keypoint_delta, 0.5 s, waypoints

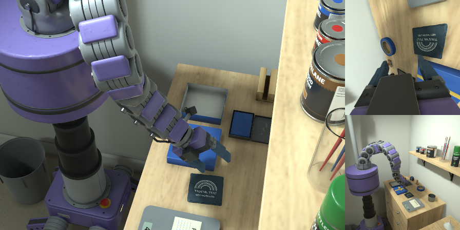R 115 1100 780, 66 74 -9, -74 67 8, 81. Camera 1212, 0 76 66, 100 0 0

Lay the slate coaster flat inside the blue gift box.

R497561468522439495550480495
